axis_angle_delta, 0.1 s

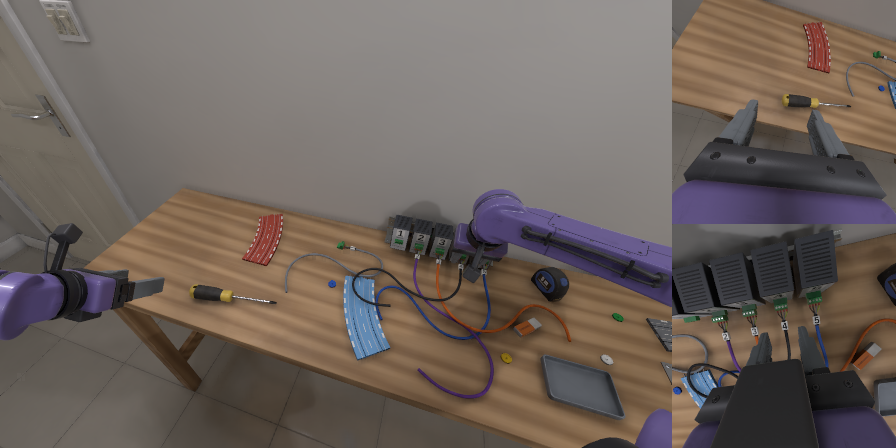R 489 -440 897, 31 -21 -93, -56 -83 1, 40. L 560 251 963, 62 -34 -71, -48 -88 0, 70. Base. Camera 131 -22 1417, 72 -20 -67, -27 -96 0

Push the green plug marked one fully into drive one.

right position: 0.1 0.4 0.1; rotation: -0.01 0.04 1.00 1.2
left position: 0.0 0.0 0.0
base: 0.0 0.0 0.0
